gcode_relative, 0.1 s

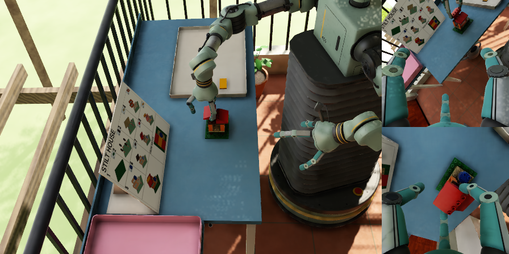R 586 5 120, -1 0 -100, -96 29 1, 75, tips 0 -54 147, 38 18 148, -37 17 148. L 386 367 279, 57 -51 -64, -68 -73 -2, 142, tips 0 82 147, 71 -41 147, -71 -41 147. Base. Camera 805 1111 1332, -9 -65 -76, -97 23 -9

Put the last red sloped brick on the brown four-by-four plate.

T1 G91 G1 X-0.1 Y0.8 Z-4.5 A0.0 B0.0 C0.0 S59.8
